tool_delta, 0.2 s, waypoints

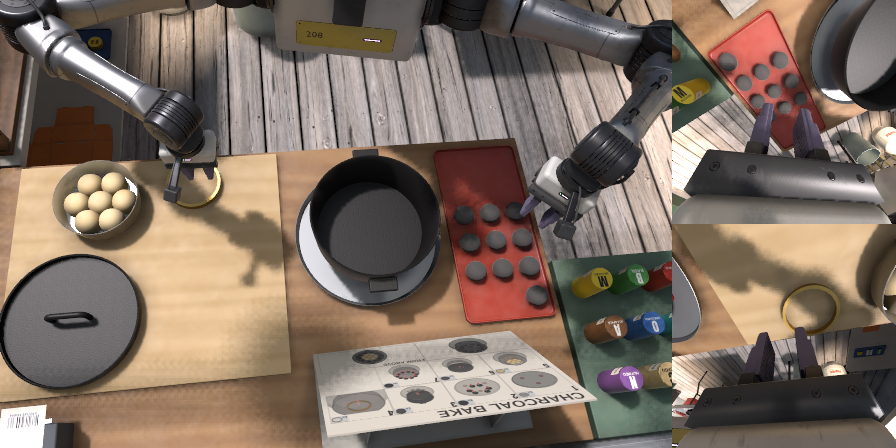R -212 917 473, 6 100 0, -100 6 -3, 28. L 410 816 356, -19 97 -13, -83 -9 55, 28. Base. Camera 1075, 6 93 37, 100 -6 0

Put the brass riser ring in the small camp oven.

R483550534496499496500 L485461497499507519500 B500500500
